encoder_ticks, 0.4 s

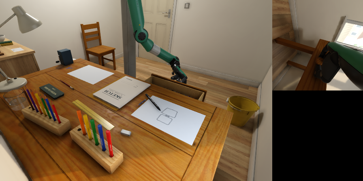R joints -91 4 55 -72 -87 45, 309 307 29, 66 -65 -37, 70 71 0, 4, tips 24 43 132, 26 78 135, 8 56 79. Camera 1203 -103 580, -84 10 -53, 12 99 0
1011,2097,2670,1230,1059,2560,4,24,43,132,26,78,135,8,56,79

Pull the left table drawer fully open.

936,2208,2523,1274,1014,2616,0,26,51,129,28,69,131,8,56,79
